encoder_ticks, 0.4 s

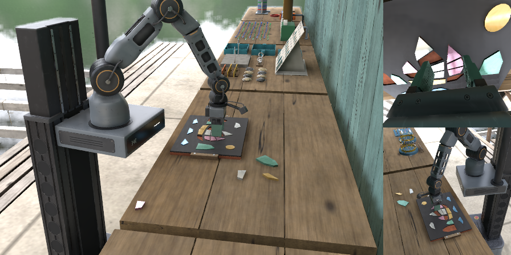R joints -38 38 115 1 27 25, 380 249 871, -1 0 -100, 21 -98 0, 58. Torso joints 554. Base. Camera 884 -1188 1506, -36 85 -38, 92 39 -2
1620,2481,3355,2057,2361,2329,58,554,0,0,2048

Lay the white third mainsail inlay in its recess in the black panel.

1806,2496,3321,2051,2378,1747,46,554,0,0,2048
